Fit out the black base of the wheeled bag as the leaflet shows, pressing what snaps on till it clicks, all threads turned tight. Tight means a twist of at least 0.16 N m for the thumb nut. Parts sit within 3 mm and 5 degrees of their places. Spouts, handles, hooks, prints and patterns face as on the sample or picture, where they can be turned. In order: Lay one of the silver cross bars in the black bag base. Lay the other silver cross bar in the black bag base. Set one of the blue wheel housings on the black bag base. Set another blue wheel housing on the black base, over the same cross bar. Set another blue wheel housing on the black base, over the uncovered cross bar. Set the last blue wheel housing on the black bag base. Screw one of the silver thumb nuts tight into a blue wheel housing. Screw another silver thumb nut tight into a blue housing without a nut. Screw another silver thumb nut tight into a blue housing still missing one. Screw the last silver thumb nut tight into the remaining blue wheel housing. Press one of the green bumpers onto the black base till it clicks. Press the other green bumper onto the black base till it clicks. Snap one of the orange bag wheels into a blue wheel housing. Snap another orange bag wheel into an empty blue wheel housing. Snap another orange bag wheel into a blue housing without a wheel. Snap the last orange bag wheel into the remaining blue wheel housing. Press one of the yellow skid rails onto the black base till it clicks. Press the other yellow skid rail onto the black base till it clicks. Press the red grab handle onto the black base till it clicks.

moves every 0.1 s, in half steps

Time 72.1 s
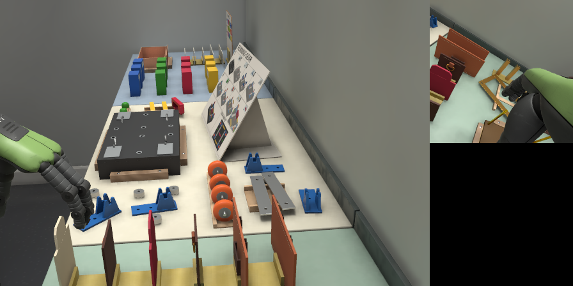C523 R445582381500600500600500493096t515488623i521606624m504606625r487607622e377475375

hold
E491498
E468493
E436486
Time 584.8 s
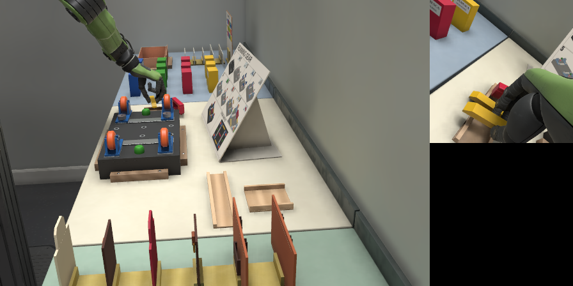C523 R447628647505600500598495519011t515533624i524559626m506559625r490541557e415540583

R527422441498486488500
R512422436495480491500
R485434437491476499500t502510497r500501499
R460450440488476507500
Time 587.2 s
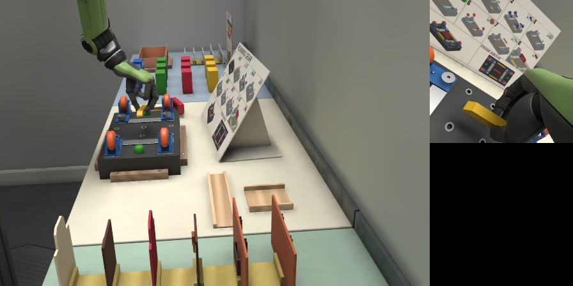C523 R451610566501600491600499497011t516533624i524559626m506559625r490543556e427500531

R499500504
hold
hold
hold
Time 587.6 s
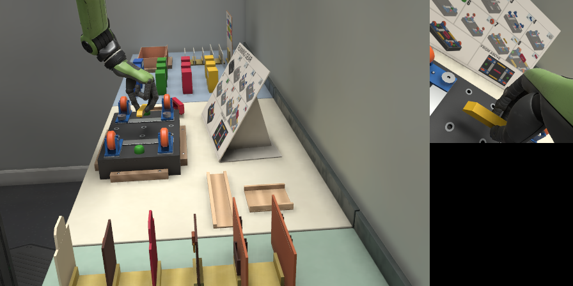C523 R450610566501600491600499496011t516533624i524559626m506559625r490543556e426501531

hold
R511504503501498501500
R526512508504496501500
R550520514507494501500
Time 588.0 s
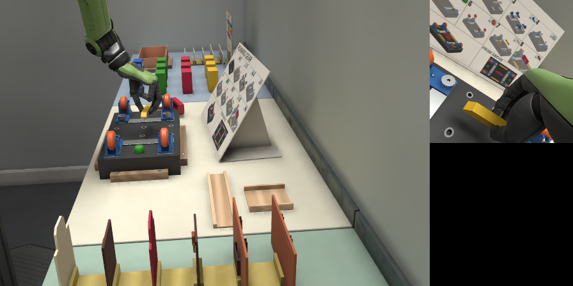C523 R454612567501600493600499498011t516533624i524559626m506559625r490543556e426502531

R568528515510490501500
R575534516511488500500
R568538515511488500500
R540534510508492500500
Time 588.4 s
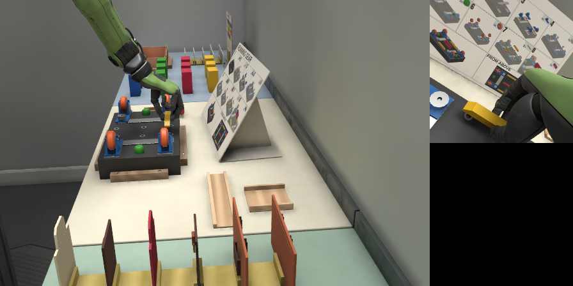C523 R468619570501600501600499507011t516533624i524559626m506559625r490543556e421511529

R516528507
R503516506
hold
hold
hold
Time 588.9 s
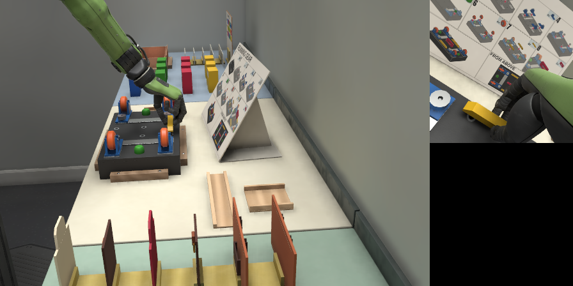C523 R469622571501600502600499507011t516533624i524559626m506559625r490543556e417518529

hold
R500500503
R500502503
R499504501
R499504501500500500500
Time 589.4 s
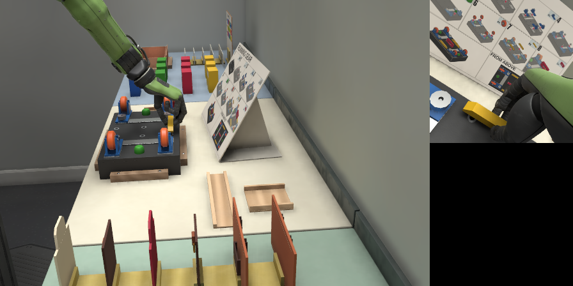C523 R469623571501600502600499507011t516533624i524559626m506559625r490543556e417519529

R499504501
R499506501
R499508501
R499510501
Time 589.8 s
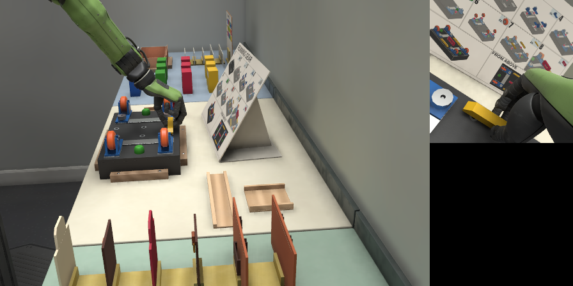C523 R469624571501600502600499507011t516533624i524559626m506559625r490543556e416520529

R501510501
R500510500
hold
hold
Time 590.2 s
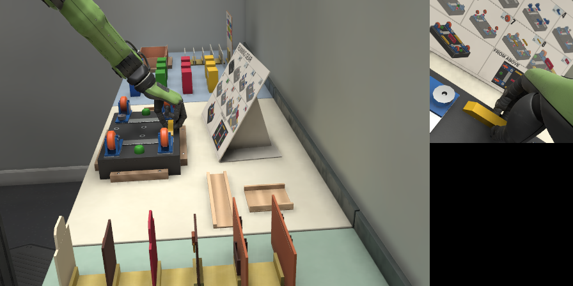C523 R469626571501600502600499507011t516533624i524559626m506559625r490543556e414523529

hold
R500500500t500505499i499497499m500498499
Rt501500500i500500501m500499500
Rt500499500i500502500m500502500
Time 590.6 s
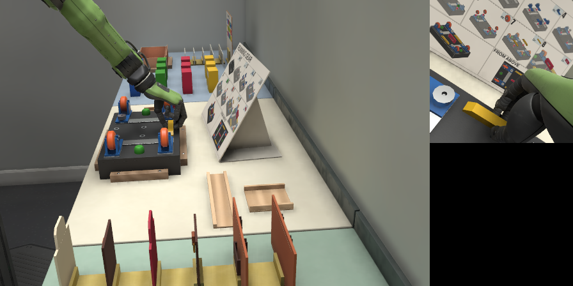C523 R469626571501600502600499507012t515532624i524559626m507559625r490543556e414523529

Rt500498500i500503500m500503500
Rt500497500i500504500m500504500
Ri500503500
Rt500499500i500503499m500503500r500498504
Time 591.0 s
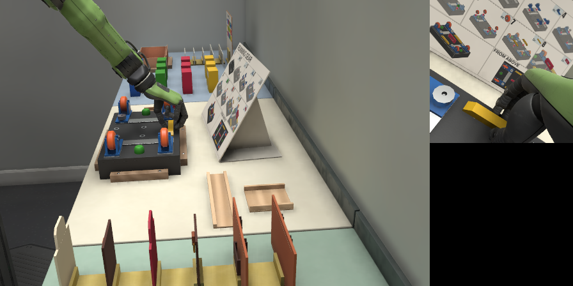C523 R469626571501600502600499507019t515529624i524563626m507563626r490543556e414523529

Rm500501500r500497506
Rr500498507
Rr500499506
Rr500500504
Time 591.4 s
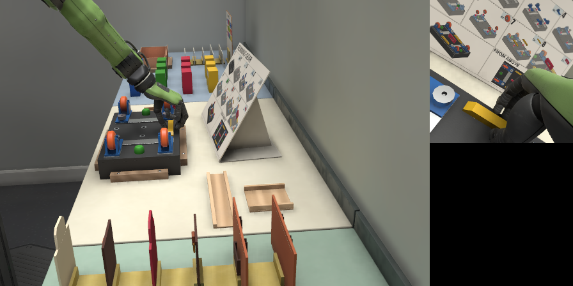C523 R469626571501600502600499507021t515529624i524565625m507564626r490540564e414523529

Ri500499500
hold
R500494500
R501484499
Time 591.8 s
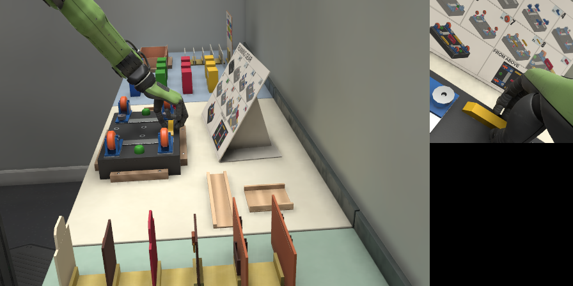C523 R469625571501600502600499507020t515529624i524564625m507564626r490540566e414523529

R497476500
R487476502499500501500
R480482501
R474494498499500504500
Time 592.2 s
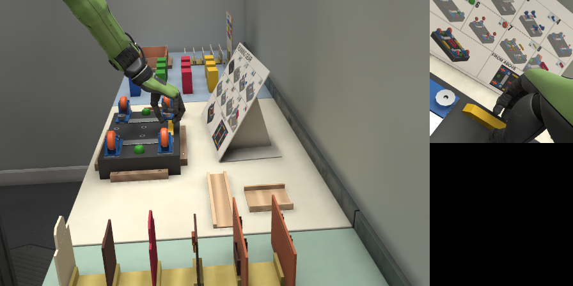C523 R466621571500600501600500507020t515529624i524564625m507564626r490540566e418516528

R479502496
hold
hold
hold
R499506499
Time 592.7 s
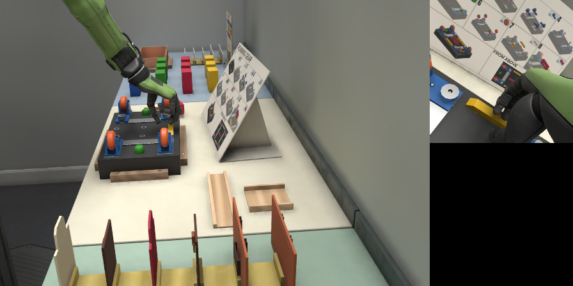C523 R464621571499600501600501507020t515529624i524564625m507564626r490540566e418516528

R497512497500502500500
R497514497
R499514499
R494520497
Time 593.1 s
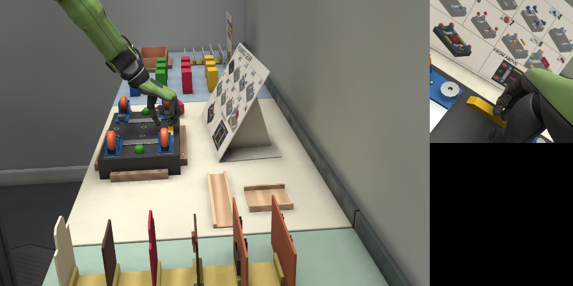C523 R464623571500600501600500506019t515529624i524563625m506563625r490540566e416518528

R493526496500500503500i500502501m500502501
R491530495
R490532493
Ri500504502m500504502
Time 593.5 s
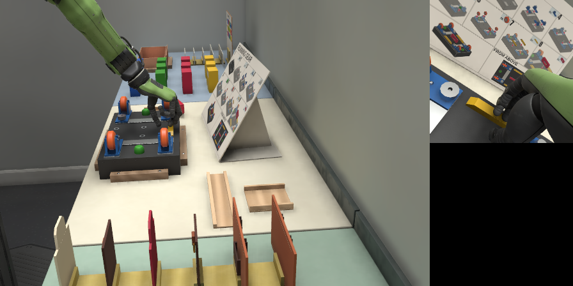C523 R465624571501600501600499506018t515529624i523562624m506562624r490540566e415520528

hold
Ri500505503m500505503
Ri501506503m501506503
R488528492i501507503m501507503
R491516495
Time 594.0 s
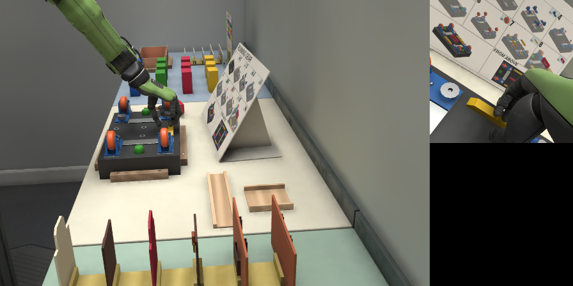C523 R465623571501600501600499506018t515529624i523562624m506562624r490540566e415520528

R496496499500500503500i502508503m501508503
R506464511501502499500i502508503m501507503
R515434525504506496500i501504501m500503501
R514422546507508493500i500497499m500497499
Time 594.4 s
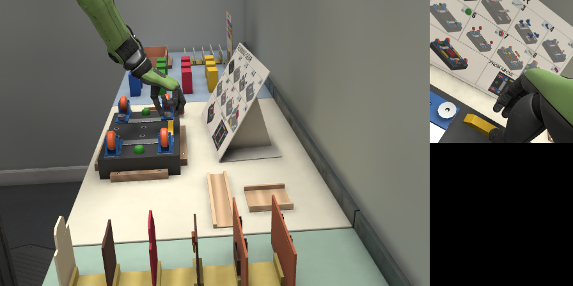C523 R467616574502600503600498504026t515529624i525569627m507569627r490540566e422511530

R514428560510510490500i499495498m500496498
R513448553511508491500m500496499
R511468535508506494500
R506486517
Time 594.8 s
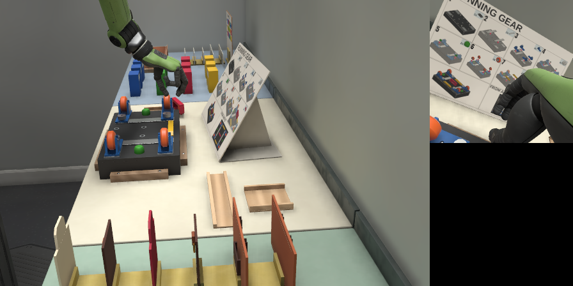C523 R470605585508599509600492498021t515529624i524565625m507565626r490540566e431500538

hold
hold
B500500501
B500500510
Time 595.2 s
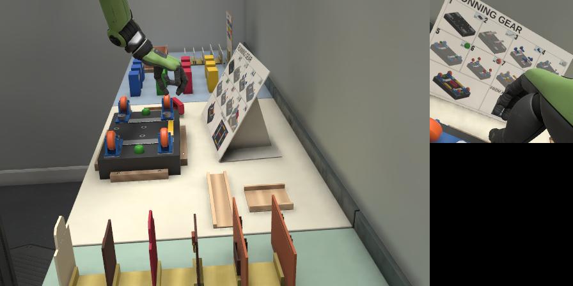C523 R470604586509599510600491498021t515529624i524565625m507564626r490540566e432500538

R500500500 B500500527
R500500503 B500500545
B500500557
B500500562
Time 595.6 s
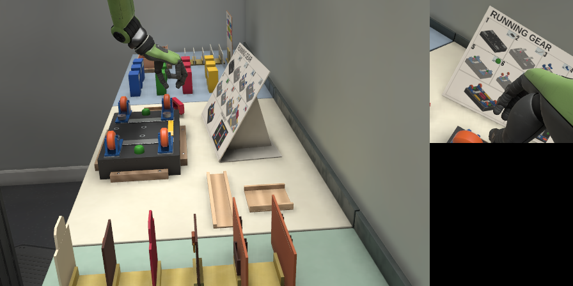C523 R469604604508599511599491509021t515529624i524565625m507564626r490540566e435500552

R498498501 B500500560
B500500550
R499500498 B500500534
B500500515
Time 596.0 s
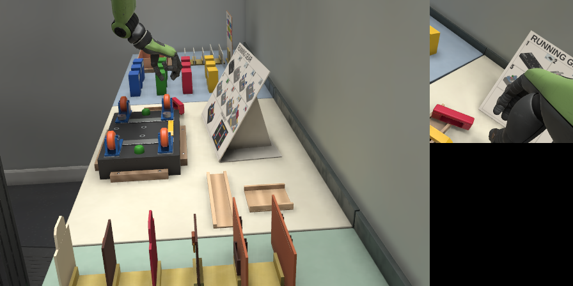C523 R462604628506599512597491524021t515529624i524565625m507564626r490540566e438500571

R501500497
hold
hold
R500500500
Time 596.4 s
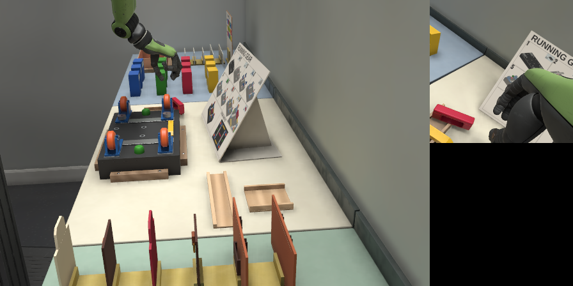C523 R463604627506599512597491524021t515529624i524565625m507564626r490540566e438500571

hold
hold
R508502505501502497500
R513506511504504495500
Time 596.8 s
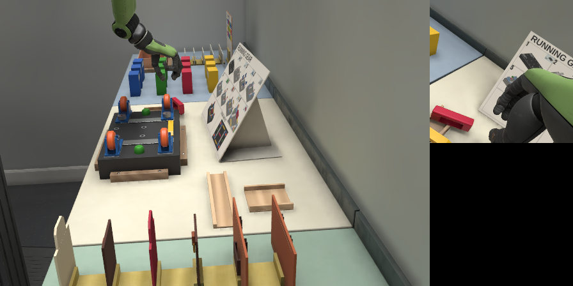C523 R464605627507599512597490523021t515529624i524565625m507564626r490540566e438501570

R516520523506508494500
R511536538507510496500
R491552555505510501500
R472558566503508505500
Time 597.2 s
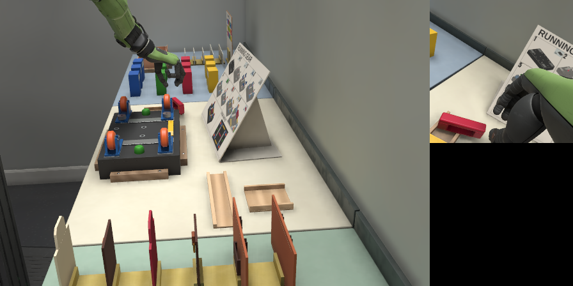C523 R464614636508598515598489516021t515529624i524565625m507564626r490540566e427523564

R460558569501504509500
R460552562499500510500
R473542537501498509500
R489532513
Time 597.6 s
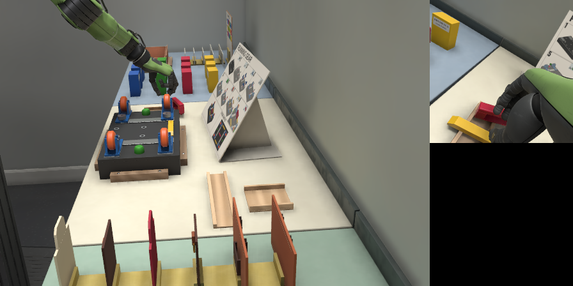C523 R457624647502599515599496516021t515529624i524565625m507564626r490540566e415542572

R498518501499500503500
hold
hold
hold
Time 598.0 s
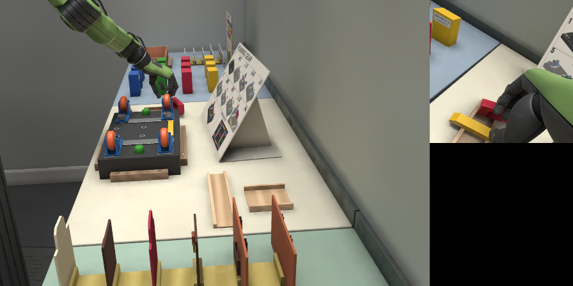C523 R457626647501599514599496515021t515529624i524565625m507564626r490540566e413543573

R502510499
R502520499501498502500
R500530500499498503500
R501534502499498503500
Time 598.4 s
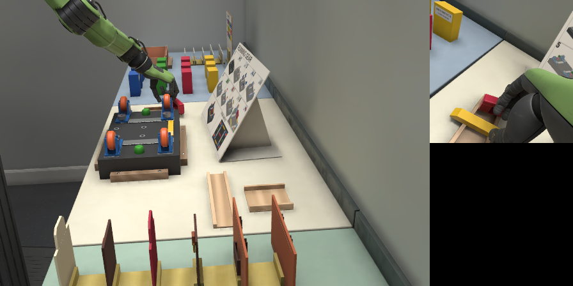C523 R457631647499599514599498517021t515529624i524565625m507564626r490540566e412545574

R501534502499500503500
R502528499499500503500
R500522500
R500514500
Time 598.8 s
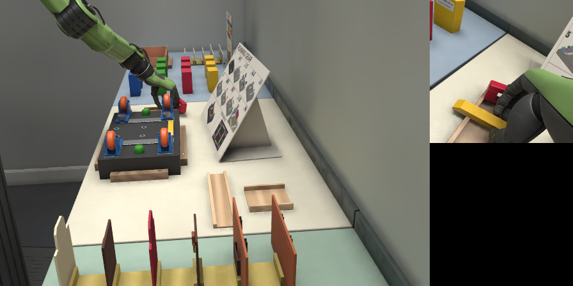C523 R457636646498599514599500517021t515529624i524565625m507564626r490540566e409549578

R498506501500500500500
hold
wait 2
Rm499500500
hold
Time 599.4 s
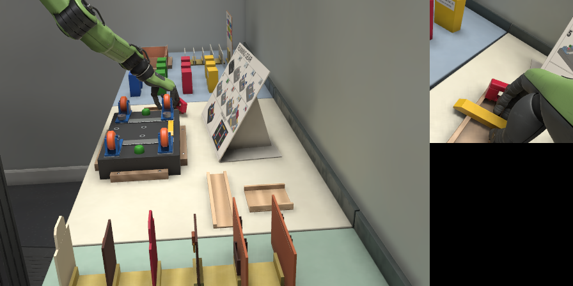C523 R457637647497599514599500517021t515529624i524565625m507564626r490540566e408549578

R500502500
Rm500501499
hold
hold
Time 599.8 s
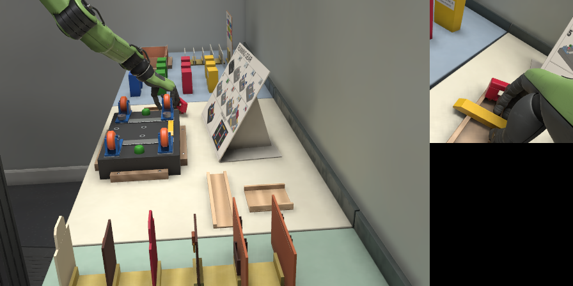C523 R457637647497599514599500517021t515529624i524565625m506564625r490540566e408549578

Rm500500501
Rt500504500i500496500m500497501
Rt500505500i500495500m500496501
Ri500495500m500495500
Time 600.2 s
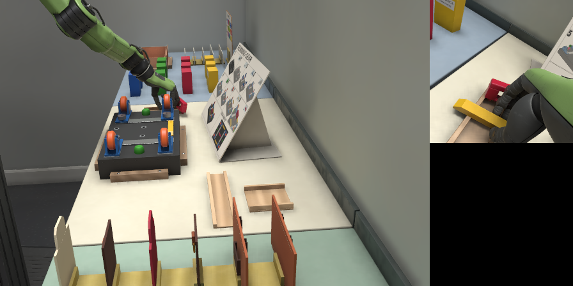C523 R457637647497599514599500517015t516532624i524561626m506562625r490540566e408549578

Rt499505500i500495500m500495500
R499502498t499500500i500499500m500497500
Rt500505498i499498499m500499499
Rt501510497i499496498m500497498r500501498
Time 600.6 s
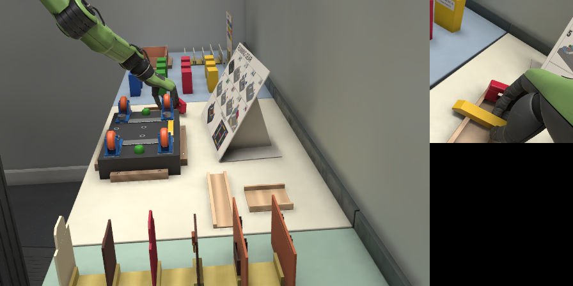C523 R457637647497599514599500517013t515532625i524560626m506560626r490540566e408549578

Rt501511496i499495498r500500497
Rm500496498r500500497
Rt501510497r500500497
Ri499494498r500500497
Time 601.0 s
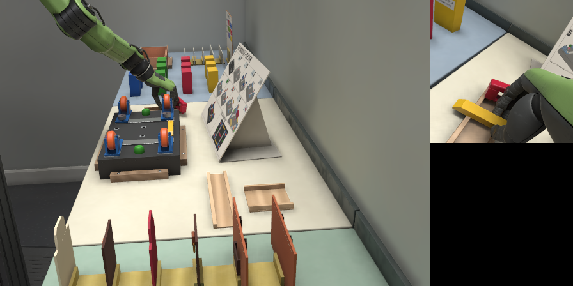C523 R457637647497599514599500517011t515534624i524560625m506560625r490540562e408549578

Rr500500497
hold
R500498500r500501497
R500488500
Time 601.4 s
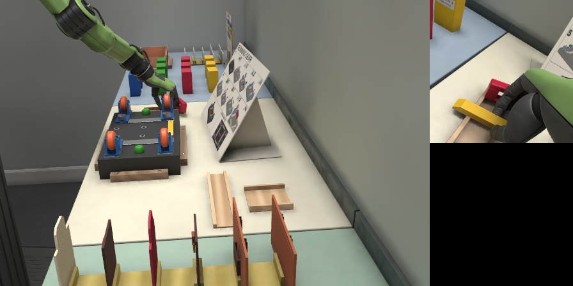C523 R457637647497599514599500517011t516534624i524559625m506560625r490541558e408549578

R497476502501500497500
R478460511r500501499
R457446521
R438444528501500502500
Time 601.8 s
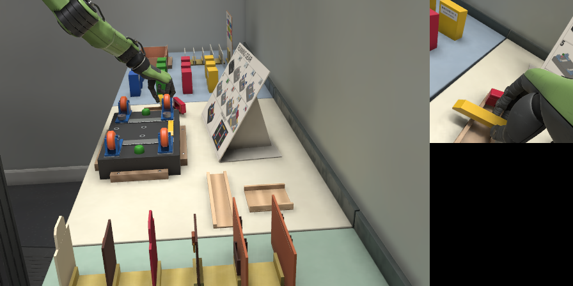C523 R453629649498599514599499517011t515534624i524559625m506560625r490542557e410546574

R429446529
R424446525499500503500
R424446521498498504500
R422444514500498504500
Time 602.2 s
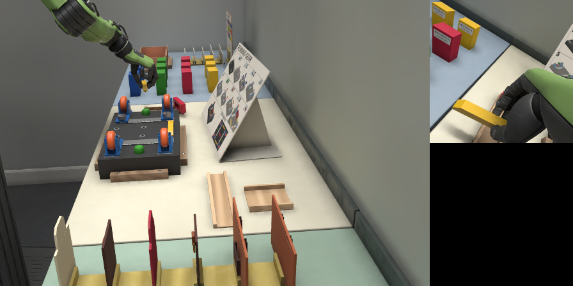C523 R437617654496599514599501517011t515534624i524559625m506560625r490542556e410546572

R424440509500500504500
R428442501
R437448496499500503500
R453462496499498503500
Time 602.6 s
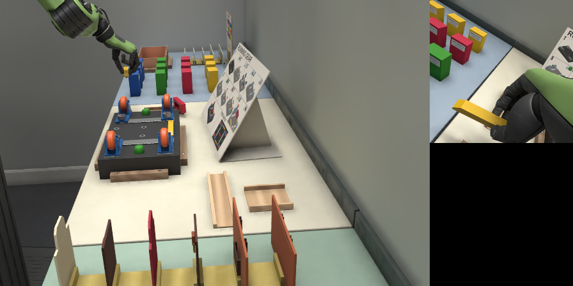C523 R424605655494599514598504517011t515534624i524559625m506560625r490542556e408547569

R470476497
R486488499
hold
hold
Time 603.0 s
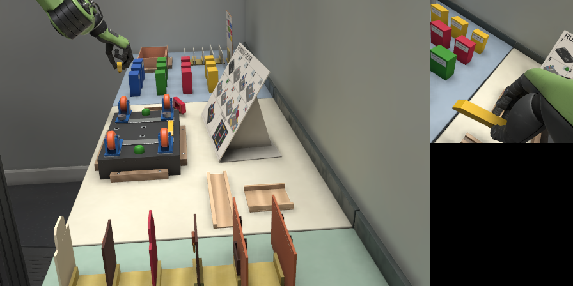C523 R419601654493599513598505518011t515534624i524559625m506560625r490542556e408547569

hold
hold
B500500495
B500500485
B500500474
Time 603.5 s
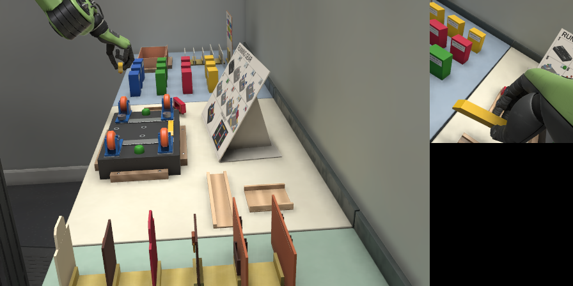C523 R421601651493599514599505515011t515534624i524559625m506560625r490542556e407547567

R501500497 B500500463
B500500454
B500500446
R499500498 B500500439
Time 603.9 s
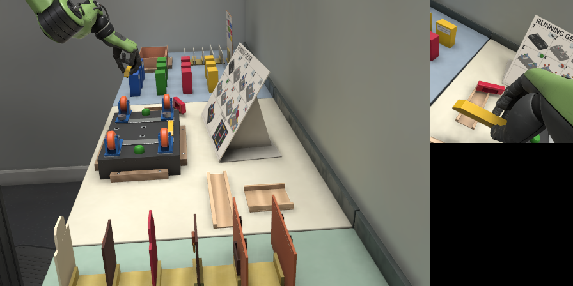C523 R430601635495599514600505501011t515534624i524559625m506560625r490542556e405547555

R499500498500502500500 B500500431
B500500426
B500500422
B500500420
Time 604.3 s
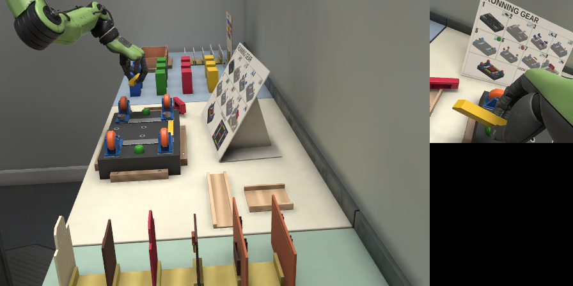C523 R439601608499599515597505478011t515534624i524559625m506560625r490542556e398547536

R500500500 B500500419
B500500419
B500500420
B500500425
